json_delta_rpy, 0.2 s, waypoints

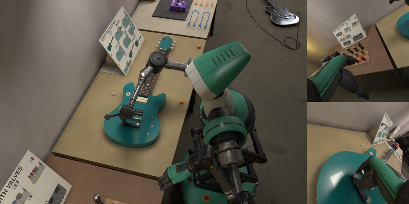R 563 -64 80, 0 -2 -100, 21 -98 2, 5, tips 14 34 125, 15 63 126, 6 45 62, -10 43 56, -22 42 51. L 337 416 258, 0 0 -100, -100 0 0, 96, tips 15 12 123, 21 -106 124, 4 -106 125, -13 -107 122, -28 -104 102. Base. Camera 439 1023 1400, -3 -68 -74, -100 7 -3

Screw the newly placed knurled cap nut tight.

{"right": {"position": {"x": 2.4, "y": 0.2, "z": 1.6}, "rotation": {"roll": 0.0, "pitch": -0.5, "yaw": 11.5}, "grip": 0.07, "thumb": {"thumb_x": 1.0, "thumb_y": -1.0, "thumb_z": -1.0}, "index": {"index_x": 0.0, "index_y": 2.0, "index_z": -1.0}, "middle": {"middle_x": -0.1, "middle_y": 0.1, "middle_z": 0.0}, "ring": {"ring_x": -0.4, "ring_y": -0.4, "ring_z": 0.0}, "little": {"little_x": 0.4, "little_y": 0.0, "little_z": 0.0}}, "left": {"position": {"x": 0.3, "y": -0.1, "z": -0.2}}, "base": {"forward": 0.1, "left": 0.0, "turn_left": 0.0}}
